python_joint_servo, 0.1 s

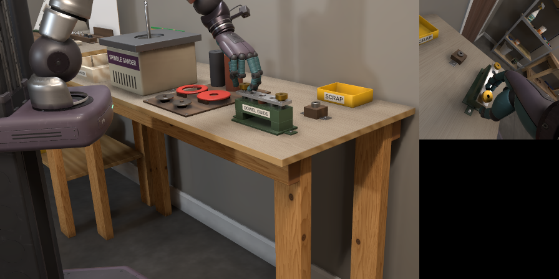R joints -21 25 11 107 -52 57 116, 496 125 95, 0 0 -100, 61 -80 0, 48, tips 15 13 124, 24 76 125, 6 76 125, -10 40 66, -21 39 59. Torso joints 559. Base. Camera 411 -1158 421, -1 94 -34, 100 -1 -6
arm.servo_j([-0.369, 0.434, 0.191, 1.860, -0.906, 1.001, 2.029])
arm.gripper.move(0.048)
arm.move_thumb(0.015, 0.013, 0.124)
arm.move_index(0.024, 0.076, 0.125)
arm.move_middle(0.006, 0.076, 0.125)
arm.move_ring(-0.010, 0.040, 0.066)
arm.move_little(-0.021, 0.039, 0.059)
torso.move(0.559)
base.move(0.000, 0.000, 0.000)

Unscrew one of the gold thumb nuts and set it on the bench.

arm.servo_j([-0.369, 0.433, 0.192, 1.860, -0.904, 1.001, 2.027])
arm.gripper.move(0.044)
arm.move_thumb(0.015, 0.017, 0.124)
arm.move_index(0.024, 0.077, 0.125)
arm.move_middle(0.006, 0.077, 0.125)
arm.move_little(-0.021, 0.040, 0.059)
